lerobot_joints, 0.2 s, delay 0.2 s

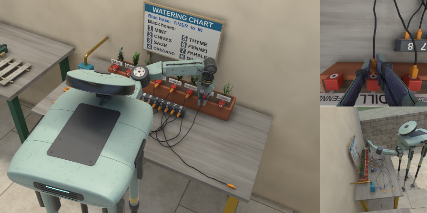R joints -2 110 87 75 -109 -98 -65, 686 -356 134, 0 0 -100, 17 98 0, 13. Torso joints 592. Base. Camera -701 -386 1320, 72 14 -67, 25 -97 6
{"j1.pos": -2.2, "j2.pos": 110.2, "j3.pos": 86.6, "j4.pos": 75.3, "j5.pos": -109.1, "j6.pos": -98.4, "j7.pos": -65.2, "grip.pos": 11, "t1.pos": 592.1, "forward.pos": 0.0, "left.pos": 0.0, "turn_left.pos": 0.0}

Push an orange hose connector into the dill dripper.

{"j1.pos": -0.7, "j2.pos": 109.8, "j3.pos": 87.1, "j4.pos": 71.7, "j5.pos": -108.1, "j6.pos": -99.1, "j7.pos": -62.9, "grip.pos": 0, "t1.pos": 592.1, "forward.pos": 0.0, "left.pos": 0.0, "turn_left.pos": 0.0}
